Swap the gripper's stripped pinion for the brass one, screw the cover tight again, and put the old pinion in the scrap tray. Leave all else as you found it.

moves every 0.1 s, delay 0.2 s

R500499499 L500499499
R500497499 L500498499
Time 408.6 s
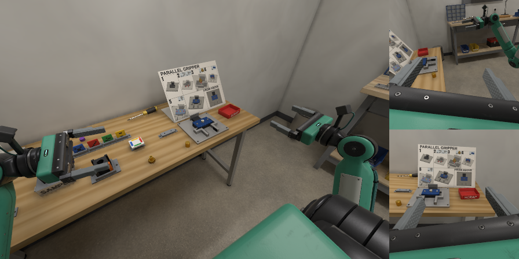C538 R582578372449506586583477551110e601648269 L439574326590508543539526412110e386636238 E471538

R500492499e500494501 L500493498e500494500
R500486498e499487500 L500487498e500487499
R500481498e499481499 L500481498e500481499
R499476498e501478501 L500476498e500478501
R499471499e504475504 L499471499e499475504
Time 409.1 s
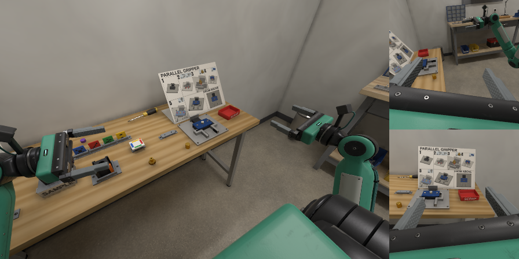C538 R582578372449506586583477551110e601648269 L439573326590508543539526412110e386636238 E471538

R500472499e503475504 L499472499e499475503
R500476499e501478501 L500476499e499477501
R500478498e500479500 L500478498e500479500
R500479498e499480500 L500479498e501480500
R500478499e499479500 L500479499e501479500
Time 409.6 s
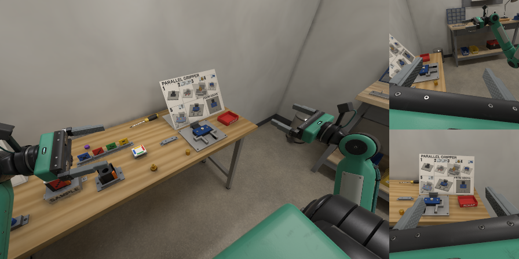C538 R582576372449506586583477551110e602647270 L439572326590508543539526412110e386635239 E471538

R499478499e499478500 L500478499e500478500
R499477499e500478500 L499478499e500478500
R500477498e500478501 L499477498e500478500
R500477498e500478500 L500478498e500478500
R500477498e500478501 L500477498e500478501
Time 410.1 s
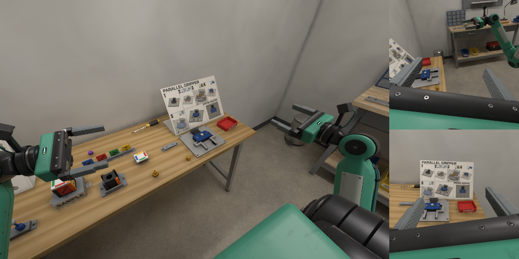C538 R582576372449506586583477551110e602647270 L439572326590508543539526412110e386635239 E471538

R500478499e500479500 L500478499e500479500
R500478499e500479500 L500479499e500479500
R499480499e498480499 L500480499e501480499
R499483498e496481497 L499483498e502482497
R500489498e496487497 L499490498e502488497
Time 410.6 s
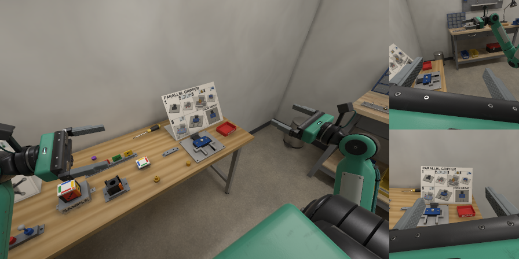C538 R582577372449506586583477551110e602647270 L439572326590508543539526412110e386636239 E471538

L500496498
hold
hold
hold
hold
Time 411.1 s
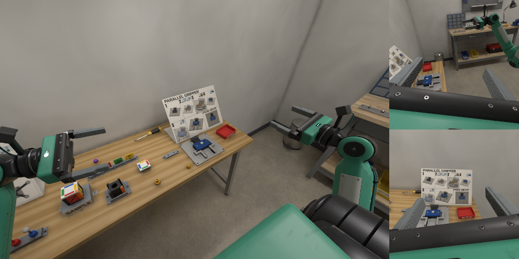C538 R582578372449506586583477551110e601648269 L439574326590508543539526412110e386636238 E471538

B501499500
B503495500
B507489501
B512481501
B517473502
B521466502
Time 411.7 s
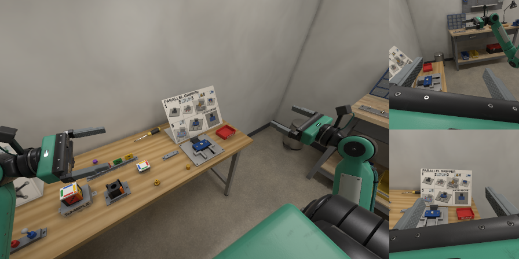C538 R582578372449506586583477551110e602648272 L439574326590508543539526412110e387636241 E471538

B525460503
B529455503
B532450503
B534446503
B536442504
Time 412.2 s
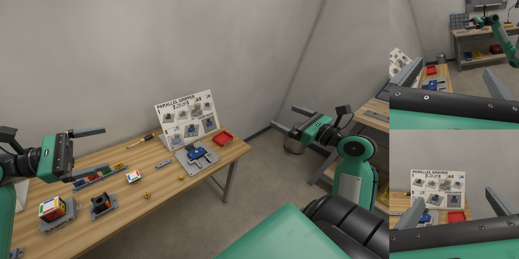C538 R582578372449506586583477551110e602648273 L439574326590508543539526412110e388636242 E471538

B538440504
B539439504
B539439504
B538439504
B537441504
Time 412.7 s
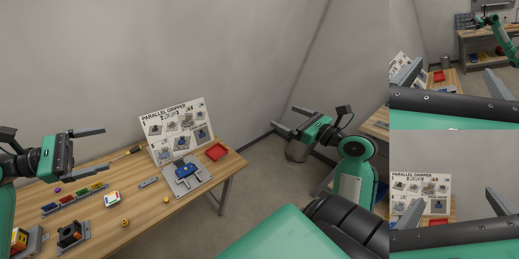C538 R582578372449506586583477551110e602648273 L439574326590508543539526412110e388636241 E471538

B536443504
B533447503
B531451503
B527457503
B524462503
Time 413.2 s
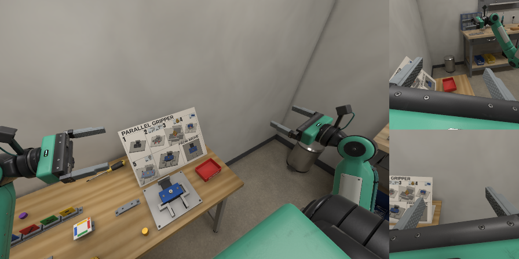C538 R582578372449506586583477551110e602648271 L439574325590508543539526412110e387636240 E471538

B520468502
B516475501
L499499498 B511483501
B506490501
hold
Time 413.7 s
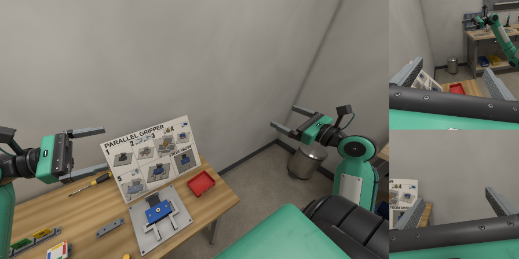C538 R582578371449506586583477551110e600648269 L439574325590508543539526412110e386636238 E471538

hold
hold
hold
hold
hold
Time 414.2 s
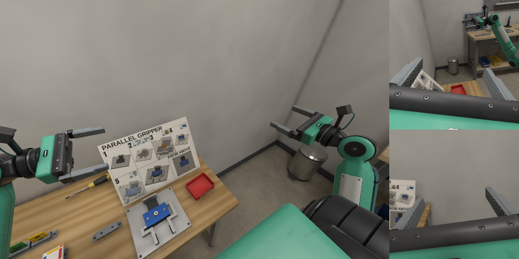C538 R582578372449506586583477551110e601648269 L439574326590508543539526412110e386636239 E471538

hold
hold
E507505
E530522
E562547
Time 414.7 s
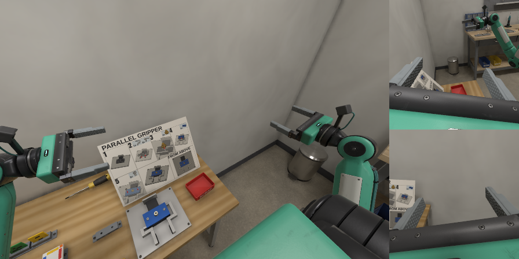C538 R582578372449506586583477551110e601648269 L439574326590508543539526412110e386636238 E471538

E591569
E606580
E599575
E573555
hold
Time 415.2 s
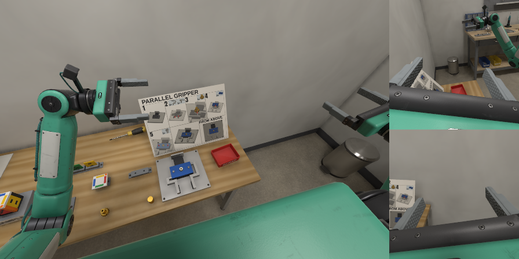C555 R629573334484506599596477517110e608643232 L479569344599508506504526403110e397631283 E492555

hold
hold
R499499499
hold
hold
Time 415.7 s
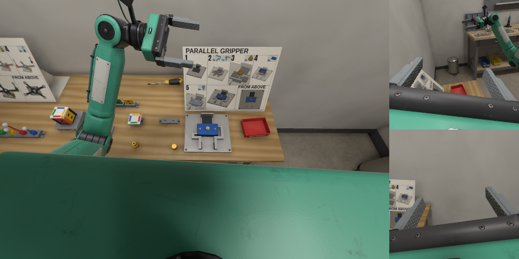C563 R646571309504506600597477498110e605641213 L501566348599508486485526405110e409629304 E504563

R498499500500500500460 L499500500500500500460
R494500503500497500460 L497505504500500502460
R488500509500494500460 L494512510499499504460
R479502519499489500476 L488523520498498507474
R469504527498484500500 L483534529497497510500
R462505533498480501500 L478543537496496513500
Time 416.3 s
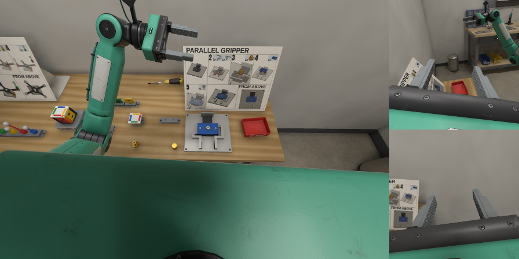C563 R641571314495507600597477506060e607640214 L499572353598513487484524404060e406628305 E504563

R457506535497478500500 L475547540496496515500
R454507533497476500500 L473548542496495515500
R452508530497476499500 L472549542496495515500
R450508527496475499500e519491529 L470549542496494516500
R449509524496475498500 L469547542497494516500
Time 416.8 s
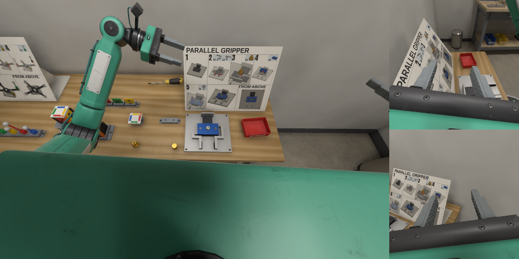C563 R620575332457511590587479545060e617636224 L486596374593537492487512402060e398622307 E504563

R448511521495474498500 L467546542497494515500
R447513517494473497500 L466546541497493515500
R447516512494472497500 L464545541497492515500
R448519507493472497500e508489538 L464543541497493515500
R450523502491471496500e504491539 L464542540498493515500
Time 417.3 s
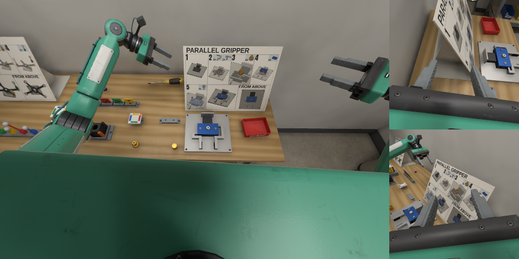C563 R592582343422521558555482581060e626630240 L469621397580560499496503400060e396614313 E504563

R455526498490471496500 L467541536498493514500
R463527494490473497500 L475541528499494511500
R471525491490477497500 L485538520500495508500
R480519491492483497500 L495534511500497505500
R488512493495489498500 L502529504
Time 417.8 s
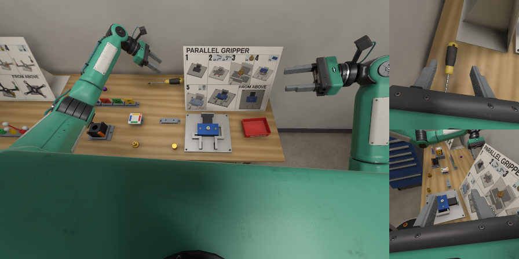C563 R571595342406532510510496599060e627626256 L455643414566575504506500400060e401608320 E504563

R495505496498494499500 L505521500
L504513499
L502506499
hold
hold
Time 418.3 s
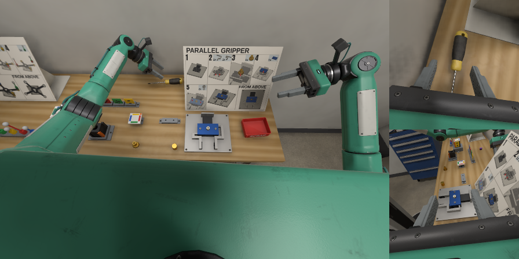C563 R568599341406534499499500600060e627625260 L456654415564577504507500400060e405609321 E504563

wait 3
R499499498 L500497498
hold
L499498498
hold
hold
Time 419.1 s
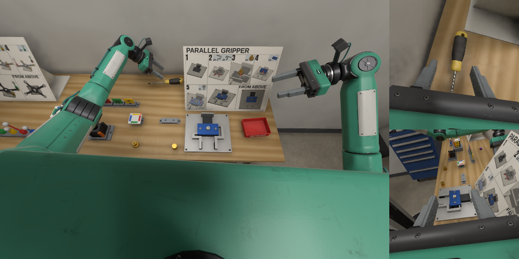C563 R568599341406534499499500600060e627625260 L456654415564577504507500400060e405609320 E504563

L503503498
L506509497
L510516496500501500500
L512519495500502500500
L512521495
L509519496501501500500
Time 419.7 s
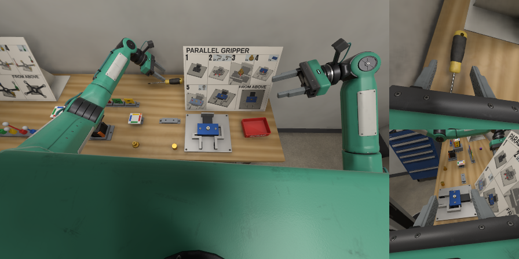C563 R568599341406534499499500600060e627625260 L459659414564577504506500400060e408611320 E504563

L505515497
L502511498
L500506499
hold
hold
